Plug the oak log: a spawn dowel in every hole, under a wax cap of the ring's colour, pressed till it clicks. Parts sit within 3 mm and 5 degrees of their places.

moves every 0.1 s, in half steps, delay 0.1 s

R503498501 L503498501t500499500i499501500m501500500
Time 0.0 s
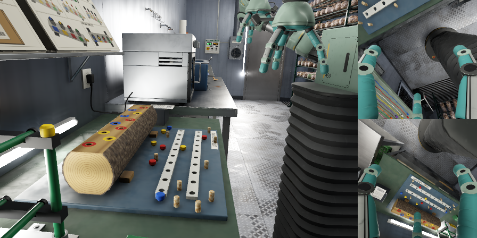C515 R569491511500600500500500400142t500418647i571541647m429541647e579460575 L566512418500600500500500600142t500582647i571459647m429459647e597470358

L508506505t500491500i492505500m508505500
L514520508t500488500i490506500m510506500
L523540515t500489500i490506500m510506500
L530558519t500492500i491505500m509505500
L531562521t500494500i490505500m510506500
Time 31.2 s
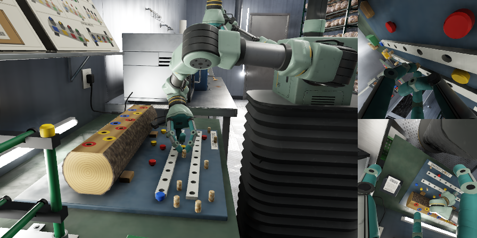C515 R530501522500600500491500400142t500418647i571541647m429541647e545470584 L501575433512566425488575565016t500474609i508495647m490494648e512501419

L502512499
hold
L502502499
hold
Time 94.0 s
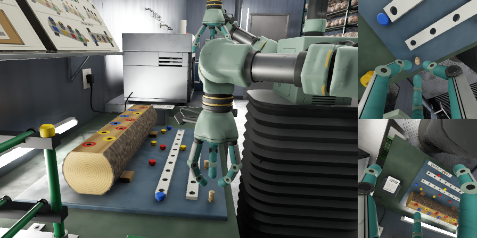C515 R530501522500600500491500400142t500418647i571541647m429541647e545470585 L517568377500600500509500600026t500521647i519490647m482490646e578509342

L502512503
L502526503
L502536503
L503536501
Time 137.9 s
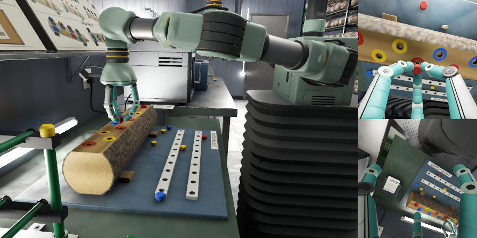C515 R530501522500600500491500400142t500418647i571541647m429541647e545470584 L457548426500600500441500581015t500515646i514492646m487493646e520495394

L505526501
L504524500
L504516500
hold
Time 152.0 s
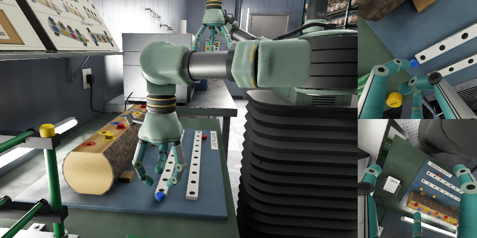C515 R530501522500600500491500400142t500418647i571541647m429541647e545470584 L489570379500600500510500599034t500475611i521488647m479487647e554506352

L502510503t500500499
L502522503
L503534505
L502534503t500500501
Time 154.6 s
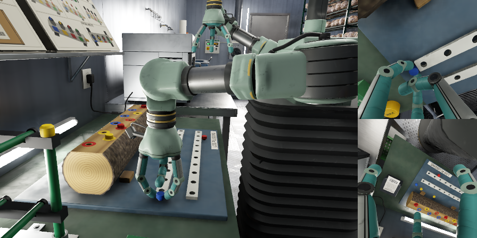C515 R530501522500600500491500400142t500418647i571541647m429541647e545470584 L489578379500600500510500600025t500474610i516492648m485492647e554509352

hold
hold
L503484501
L502470503
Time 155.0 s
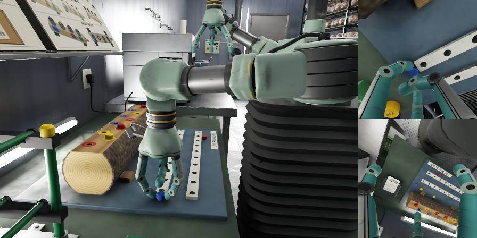C515 R530501522500600500491500400142t500418647i571541647m429541647e545470584 L489578379500600500510500600025t500475610i515491648m484491648e554509352

L496448509500504500500
L491430520500508500500
L483416534500514500500
L475410548500520500500
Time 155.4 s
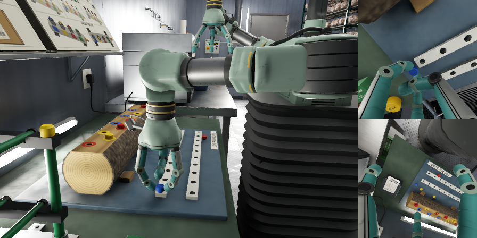C515 R530501522500600500491500400142t500418647i571541647m429541647e545470584 L489572380500600500511500599025t500474610i515491648m484491648e553507353

L466410564500522500500
L457414577500524500500
L449422591500524500500
L444430601500526500500
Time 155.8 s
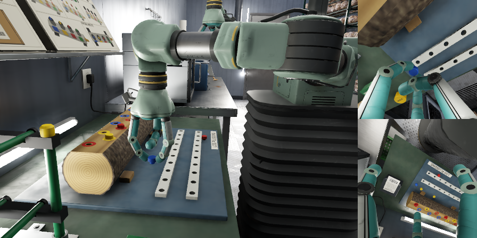C515 R530501522500600500491500400142t500418647i571541647m429541647e545470584 L483558389500600500522500597025t500474610i515491648m484491648e547500358

L438442611500528500500
L435452618500528500500
L431466622500530500500
L430476625501530502500
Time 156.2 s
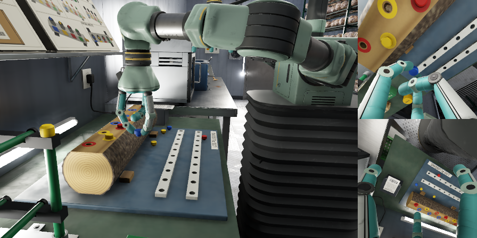C515 R530501522500600500491500400142t500418647i571541647m429541647e545470584 L473548405500600500537500593025t500474610i515491648m484491648e535494371

L432488624501530502500
L433496619499530503500
L442504606499530503500
L450508592499528503500
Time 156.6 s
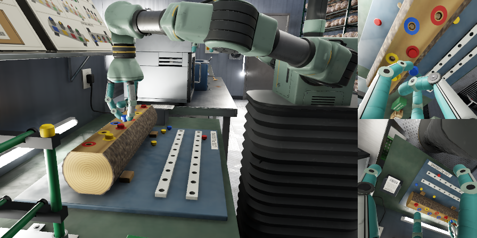C515 R530501522500600500491500400142t500418647i571541647m429541647e545470584 L461546425500600500552499586025t500474610i515491648m484491648e523491390

L461510572501524502500
L472510554500520500500
L484506533500514500500
hold
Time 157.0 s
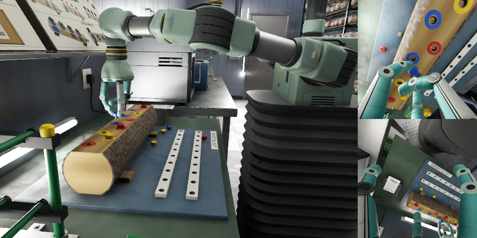C515 R530501522500600500491500400142t500418647i571541647m429541647e545470584 L453547438500600500563500577025t500475610i515491648m484491648e516492406

hold
hold
L503498498
hold
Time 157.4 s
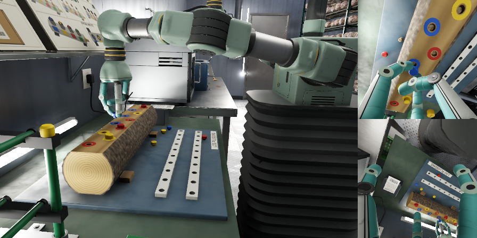C515 R530501522500600500491500400142t500418647i571541647m429541647e545470584 L452548440500600500566500575025t500474610i515491648m484491648e515492408

hold
hold
L503498498
hold
hold
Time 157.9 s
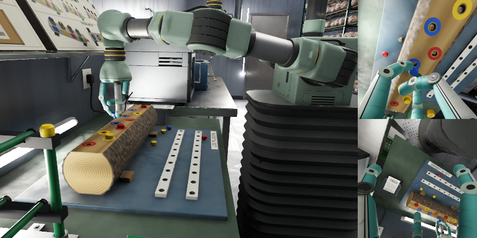C515 R530501522500600500491500400142t500418647i571541647m429541647e545470584 L452548440500600500566500575025t500474610i515491648m484491648e516492408

L504508500
L504520500
L504528500
L504528500
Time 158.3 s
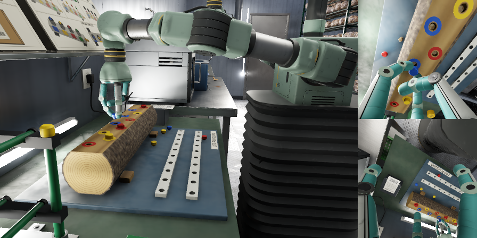C515 R530501522500600500491500400142t500418647i571541647m429541647e545470584 L452549440500600500566500575025t500474610i515491648m484491648e515493408

L504518500
hold
hold
hold
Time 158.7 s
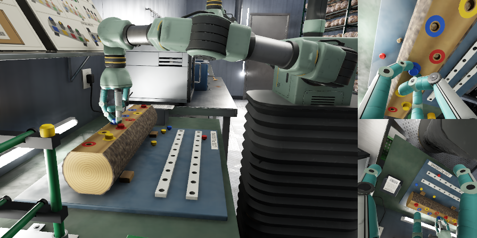C515 R530501522500600500491500400142t500418647i571541647m429541647e545470584 L452553440500600500566500575025t500474610i516491648m485491647e515495407

hold
hold
Lt500500501i504498500m496498500
Lt500500499
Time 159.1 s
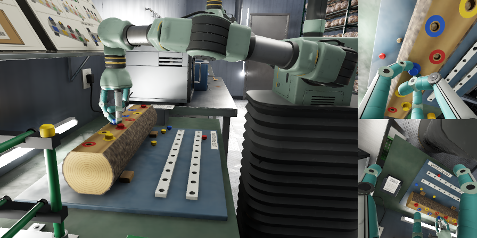C515 R530501522500600500491500400142t500418647i571541647m429541647e545470584 L452553440500600500566500575025t500475610i516491648m485491647e515495407

hold
Lt500500499i503497500m496498500
Lt500500501i503497499
Li504497500m499499500
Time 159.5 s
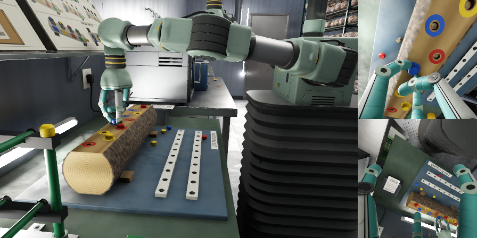C515 R530501522500600500491500400142t500418647i571541647m429541647e545470584 L452553439500600500566500575031t500474610i520489647m480489647e515495407

Li502499500
Li500500501
Li499501501
Lt500500499i498502500
Li497502500
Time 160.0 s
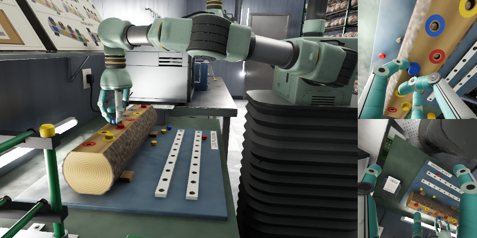C515 R530501522500600500491500400142t500418647i571541647m429541647e545470584 L452553439500600500566500575033t500474611i522487648m480488647e515495407

Lt500500501i497503500
Lt500500501i499501500
hold
L504492500i502499500
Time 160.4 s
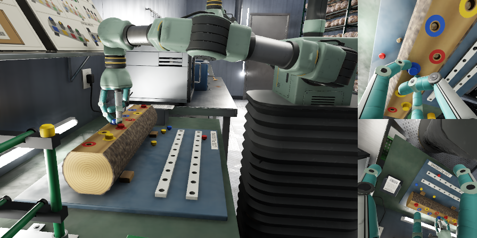C515 R530501522500600500491500400142t500418647i571541647m429541647e545470584 L452553439500600500566500575031t500474611i519489648m480488647e515495407

L505480501500504500500t500500499i503498500
L512472505501512502500
L525470511500526504500
L543476521500540507500t500500501m499500500
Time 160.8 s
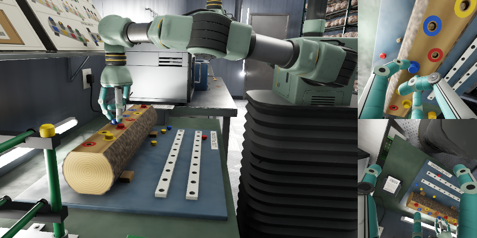C515 R530501522500600500491500400142t500418647i571541647m429541647e545470584 L453550440499600500570500571033t500474610i522488648m480488647e516493406

L562482530500552507500i500500499
L577490540498560508500m499499499
L587502544498562508500
L589516545498562508500t500500499
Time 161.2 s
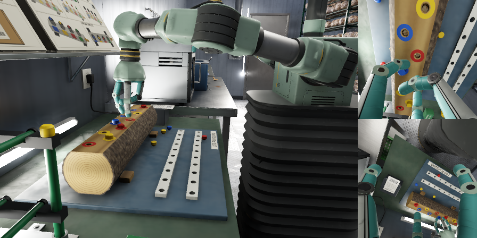C515 R530501522500600500491500400142t500418647i571541647m429541647e545470584 L462548445495600500586504551034t500474611i522488647m479488647e518491400

L585530545498558508500
L576542541497554507500
L566556537497550507500t500500501
L554566533497546507500e492546495
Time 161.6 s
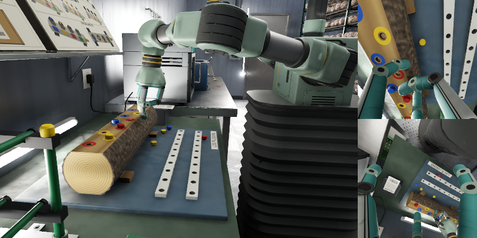C515 R530501522500600500491500400142t500418647i571541647m429541647e545470584 L474553452490600500597509521034t500474610i522488647m479488646e520492394

L541574529499542505500e489552502
L528572523498536504500
L517564518498530504500t500500499
L510546513498520504500
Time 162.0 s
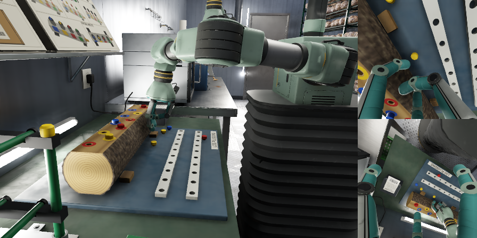C515 R530501522500600500491500400142t500418647i571541647m429541647e545470584 L481566457488599501599512496034t500474611i522488647m479488646e519500394

L505526509499512503500
hold
Lt500500501
L502498499
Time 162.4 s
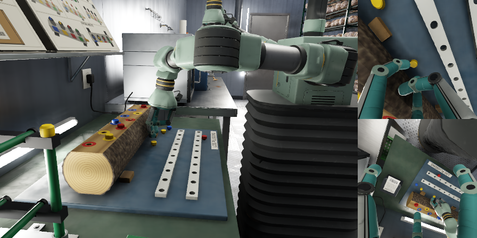C515 R530501522500600500491500400142t500418647i571541647m429541647e545470584 L481570458487599501599513490034t500474611i522488647m479488646e519502394

hold
L502498499t500500499
L501510497
L499522498
L497532499t500500501
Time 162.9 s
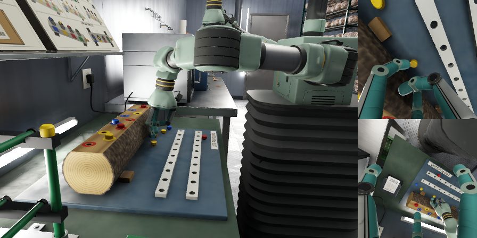C515 R530501522500600500491500400142t500418647i571541647m429541647e545470584 L481570458487599502599513490034t500474611i522488647m479488646e519502394

L496534500
L498530501
L500522500
L500512500t500500499
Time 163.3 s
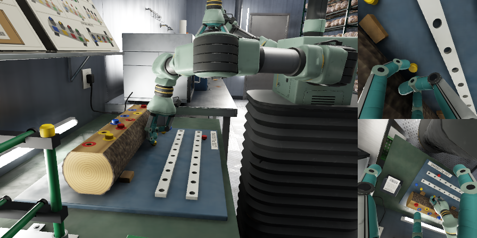C515 R530501522500600500491500400142t500418647i571541647m429541647e545470584 L480576458487599501599513491034t500474612i522488647m479488646e518506395

hold
hold
hold
hold
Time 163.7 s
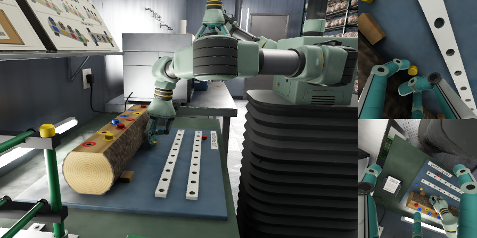C515 R530501522500600500491500400142t500418647i571541647m429541647e545470584 L480578458487599502599513491034t500474611i522488647m479488646e518507395

Li496502501m504502501
hold
hold
Lt500500499i495503500m504503500
Li495503499m505503499
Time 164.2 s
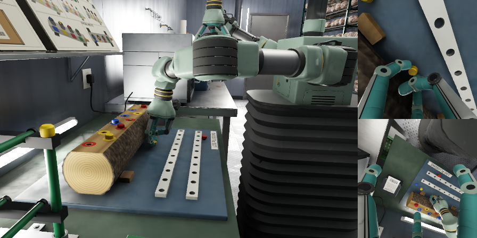C515 R530501522500600500491500400142t500418647i571541647m429541647e545470584 L480578458487599502599513491030t500474611i519489648m482489647e518507395

Lt500500501
Li494503498m506503499
Li492503497
Lm507502498
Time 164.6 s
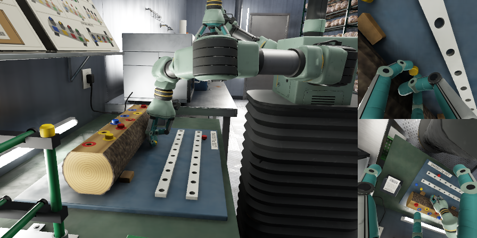C515 R530501522500600500491500400142t500418647i571541647m429541647e545470584 L480578458487599502599513491026t500474611i516492648m484491647e518507395

Li491501497m509502497
Lt500500499i490500496m510501496
Li489499496
hold
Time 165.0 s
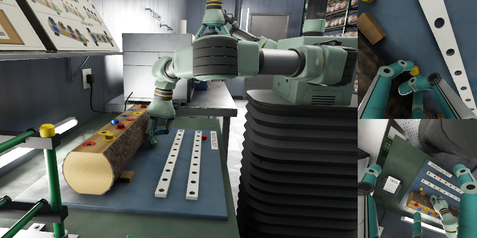C515 R530501522500600500491500400142t500418647i571541647m429541647e545470584 L480578458487599502599514491025t500474611i515492647m484492648e518507395

hold
L504486500
L506472499
L507450491500494500500
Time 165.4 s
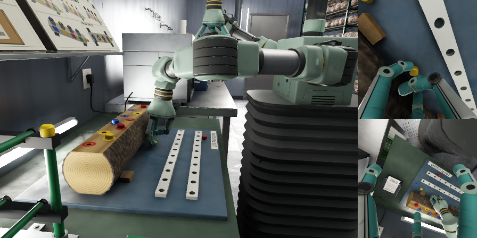C515 R530501522500600500491500400142t500418647i571541647m429541647e545470584 L480578458487599502599513491025t500474610i515491647m484492648e518507395

L504434484499486498500
L496420470501478497500
L487414459501472497500
L474412448501468497500
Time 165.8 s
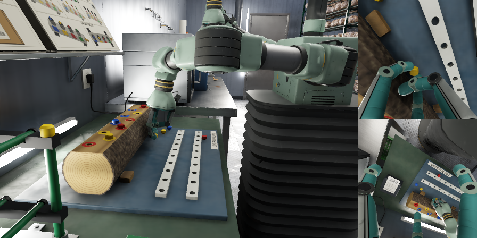C515 R530501522500600500491500400142t500418647i571541647m429541647e545470584 L480569456487599501599513496025t500474610i515491647m484492648e519501393

L462414439500464500500
L449420433500462500500
L439428425500460500500
L433440419499458498500
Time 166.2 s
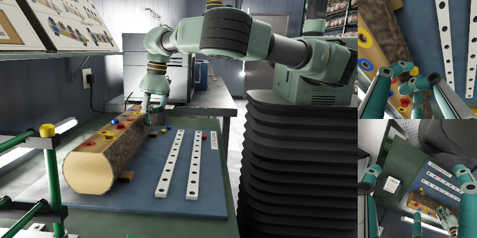C515 R530501522500600500491500400142t500418647i571541647m429541647e545470584 L475556447488599499598512515025t500474610i515491647m484492648e522493390

L428452415499454498500
L425466412500452500500
L425480412500452500500
L430494418500454500500
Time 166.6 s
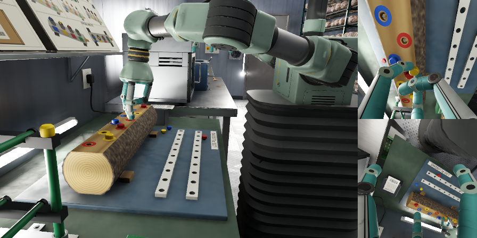C515 R530501522500600500491500400142t500418647i571541647m429541647e545470584 L463547433490599496592511539025t500474610i515491647m484492648e523489389

L440502426498456501500
L454510441498460501500
L465510456498468501500
L480506475500478500500
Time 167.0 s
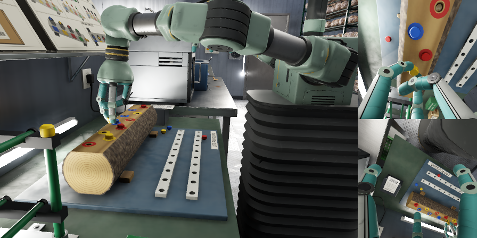C515 R530501522500600500491500400142t500418647i571541647m429541647e545470584 L453547420491599494579510560025t500474610i515491647m484492648e521490393

L492502486
hold
hold
hold
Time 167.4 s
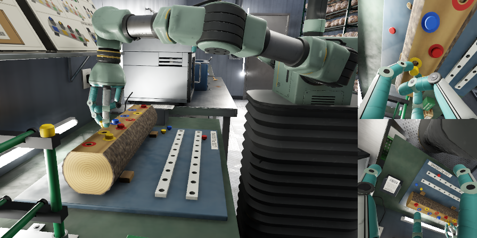C515 R530501522500600500491500400142t500418647i571541647m429541647e545470584 L450549417492599493573510568025t500474610i515491647m484492648e520492394

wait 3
L502496503
hold
hold
L504496502
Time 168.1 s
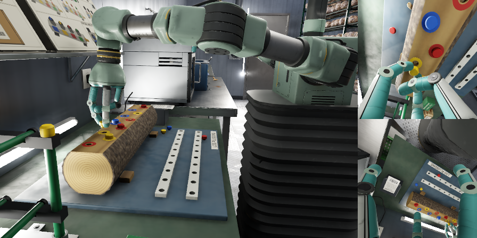C515 R530501522500600500491500400142t500418647i571541647m429541647e545470584 L450549417492599493573510567025t500474610i515491647m484492648e520492394

hold
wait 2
L505508501
L507518503
L507528503
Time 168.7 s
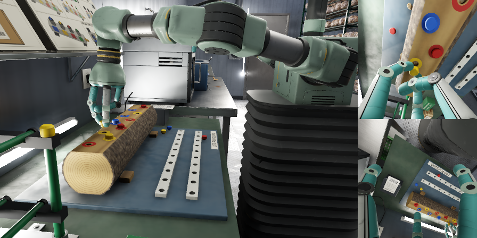C515 R530501522500600500491500400142t500418647i571541647m429541647e545470584 L450549417492599493573510567025t500474610i515491647m484492648e520492394

L505528501
hold
hold
hold
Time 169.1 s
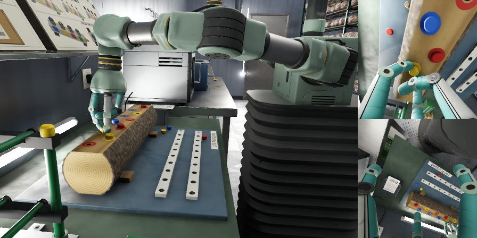C515 R530501522500600500491500400142t500418647i571541647m429541647e545470584 L450553417492599493573510567025t500474610i515491647m484492648e520494393

hold
hold
Lt500501501i504498500m496498500
hold
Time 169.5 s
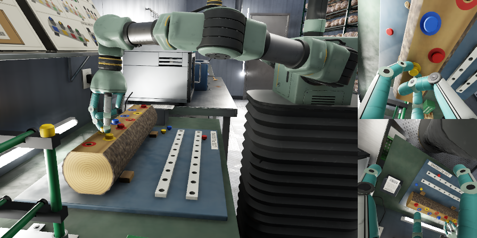C515 R530501522500600500491500400142t500418647i571541647m429541647e545470584 L450553417492599493573511567025t500474610i515491647m484492648e520494393

Lt500501500
Lt500500499i504498500m496498500
Lm496497500
Lt500499500i501499500m495497500
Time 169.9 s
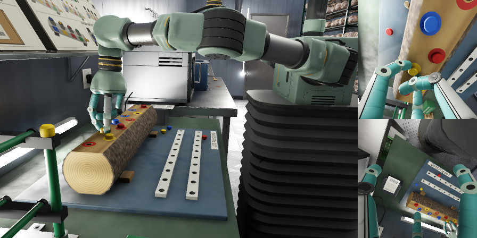C515 R530501522500600500491500400142t500418647i571541647m429541647e545470584 L450553417492599493573510567029t500475611i519489647m481490647e520494393

Lt500500501m496498501
Lm499500501
Lm501501501
Lt500500499m503502501
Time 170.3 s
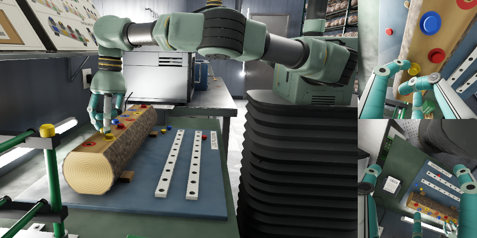C515 R530501522500600500491500400142t500418647i571541647m429541647e545470584 L450553417492599493573510567033t500475611i520488647m477488647e520494393

Lm503502501
Lm504503500
Lt500500501
Lm504503498
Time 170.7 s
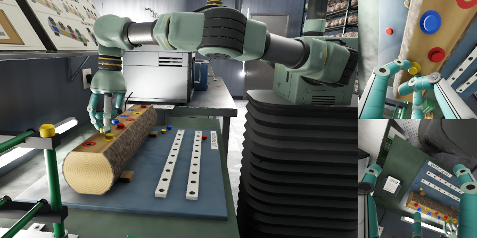C515 R530501522500600500491500400142t500418647i571541647m429541647e545470584 L450553417492599493573510567031t500475610i520488647m480489649e520494393

L504494502m501501498
L504484502500498500500m498499499
L509472507501492502500t500500499m496498500
L515470514502478503500i501500500m497497500
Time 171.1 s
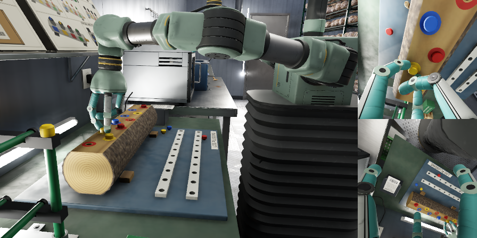C515 R530501522500600500491500400142t500418647i571541647m429541647e545470584 L450552417492599493573510568030t500475611i520488647m481490647e520494394

L529476525503462505500
L542482536505448504500t500500501e505504488
L554486547505436504500t500500501
L566490556506430506500
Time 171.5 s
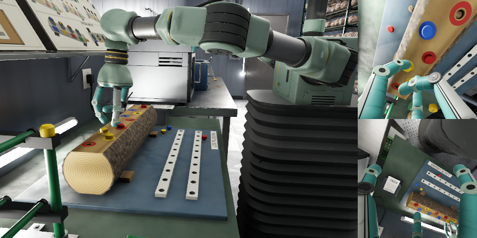C515 R530501522500600500491500400142t500418647i571541647m429541647e545470584 L454549421491599493557511581033t500474611i521488647m479488647e521492392

L574494566508426505500
L580498569508422505500t500500499
L585504573508422502500
L587510572507420500500
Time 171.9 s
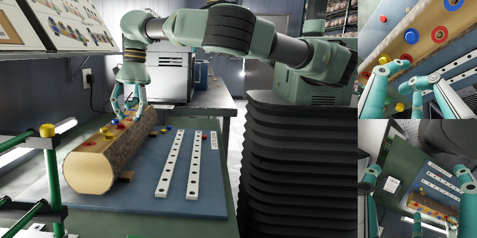C515 R530501522500600500491500400142t500418647i571541647m429541647e545470584 L467549433492599493514508599033t500474611i521488647m479488647e523493388

L588516573507422500500t500500501
L588520573507422500500t500500501
L590526572507422500500
L590530572507422500500
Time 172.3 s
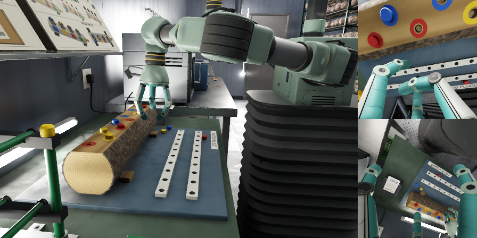C515 R530501522500600500491500400142t500418647i571541647m429541647e545470584 L479551444493600494477504597033t500474611i521488647m479488647e522496389

L588534571507420500500t500500499
L588536571508420498500e481560530
L588538571508420498500e479570536
L590540570508422498500t500500501
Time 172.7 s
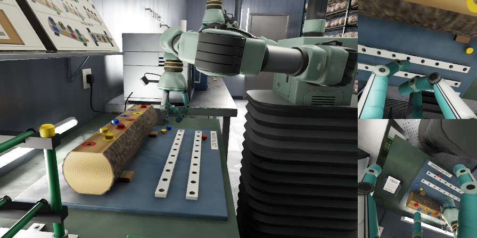C515 R530501522500600500491500400142t500418647i571541647m429541647e545470584 L493557455496600496438501578033t500474610i521488647m479488647e520503392

L590540570506422499500t500500501
L590540570506422499500
L588538566505426497500
L581534561505432497500t500500499
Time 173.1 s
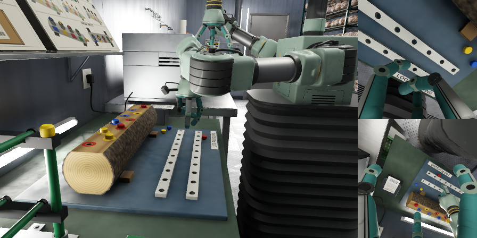C515 R530501522500600500491500400142t500418647i571541647m429541647e545470585 L507564467498600498411499545033t500474611i521488647m479488647e517515399

L570528551503442498500
L554522540503454498500
L540514528502468499500t500500501
L523506515502482499500t500500501
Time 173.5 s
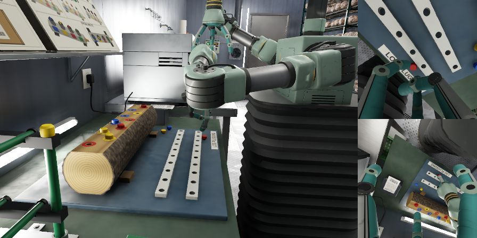C515 R530501522500600500491500400142t500418647i571541647m429541647e545470585 L517569475499600500401499515033t500474610i521488647m479488647e515524407

hold
hold
Lt500500499
L502498499
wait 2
